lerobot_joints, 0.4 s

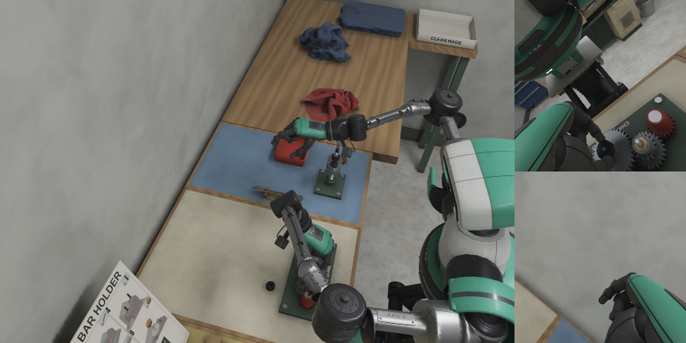R joints 139 80 -122 128 38 -41 67, 564 -241 231, 61 10 -79, 78 13 61, 39, tips 15 9 124, 16 84 126, 6 43 74, -10 40 66, -22 40 60. L joints 105 20 -98 84 130 -103 -116, 402 30 73, 0 0 -100, 100 -4 0, 10, tips 14 -30 124, 15 -65 125, 6 -45 63, -10 -42 56, -22 -42 51. Torso joints 225. Base. Camera 404 799 1142, 16 -70 -70, -96 -26 4
{"right_j1.pos": 139.4, "right_j2.pos": 80.0, "right_j3.pos": -121.7, "right_j4.pos": 127.8, "right_j5.pos": 38.0, "right_j6.pos": -40.8, "right_j7.pos": 66.5, "right_grip.pos": 41, "right_thumb_x.pos": 15.2, "right_thumb_y.pos": 9.3, "right_thumb_z.pos": 124.5, "right_index_x.pos": 15.6, "right_index_y.pos": 83.8, "right_index_z.pos": 125.7, "right_middle_x.pos": 6.2, "right_middle_y.pos": 43.3, "right_middle_z.pos": 73.9, "right_ring_x.pos": -9.9, "right_ring_y.pos": 40.2, "right_ring_z.pos": 66.1, "right_little_x.pos": -21.7, "right_little_y.pos": 39.5, "right_little_z.pos": 59.6, "left_j1.pos": 105.2, "left_j2.pos": 19.8, "left_j3.pos": -97.6, "left_j4.pos": 84.4, "left_j5.pos": 129.6, "left_j6.pos": -102.7, "left_j7.pos": -116.1, "left_grip.pos": 10, "left_thumb_x.pos": 14.4, "left_thumb_y.pos": -29.8, "left_thumb_z.pos": 123.7, "left_index_x.pos": 15.4, "left_index_y.pos": -64.5, "left_index_z.pos": 125.3, "left_middle_x.pos": 6.4, "left_middle_y.pos": -44.5, "left_middle_z.pos": 62.8, "left_ring_x.pos": -10.0, "left_ring_y.pos": -42.1, "left_ring_z.pos": 56.1, "left_little_x.pos": -22.0, "left_little_y.pos": -42.2, "left_little_z.pos": 50.9, "t1.pos": 225.2, "forward.pos": 0.0, "left.pos": 0.0, "turn_left.pos": 0.0}

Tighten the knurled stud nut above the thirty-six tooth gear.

{"right_j1.pos": 139.6, "right_j2.pos": 80.0, "right_j3.pos": -121.6, "right_j4.pos": 127.9, "right_j5.pos": 38.3, "right_j6.pos": -41.0, "right_j7.pos": 66.3, "right_grip.pos": 41, "right_thumb_x.pos": 15.3, "right_thumb_y.pos": 9.1, "right_thumb_z.pos": 124.4, "right_index_x.pos": 15.6, "right_index_y.pos": 83.8, "right_index_z.pos": 125.7, "right_middle_x.pos": 6.3, "right_middle_y.pos": 44.0, "right_middle_z.pos": 73.3, "right_ring_x.pos": -9.9, "right_ring_y.pos": 40.2, "right_ring_z.pos": 66.2, "right_little_x.pos": -21.5, "right_little_y.pos": 39.5, "right_little_z.pos": 59.6, "left_j1.pos": 105.6, "left_j2.pos": 24.5, "left_j3.pos": -97.8, "left_j4.pos": 87.5, "left_j5.pos": 132.3, "left_j6.pos": -95.5, "left_j7.pos": -105.1, "left_grip.pos": 13, "left_thumb_x.pos": 14.4, "left_thumb_y.pos": -28.7, "left_thumb_z.pos": 123.7, "left_index_x.pos": 14.9, "left_index_y.pos": -66.9, "left_index_z.pos": 125.4, "left_middle_x.pos": 6.4, "left_middle_y.pos": -44.6, "left_middle_z.pos": 62.8, "left_ring_x.pos": -9.9, "left_ring_y.pos": -41.3, "left_ring_z.pos": 56.0, "left_little_x.pos": -21.5, "left_little_y.pos": -41.8, "left_little_z.pos": 51.1, "t1.pos": 223.8, "forward.pos": 0.1, "left.pos": -0.1, "turn_left.pos": 0.0}
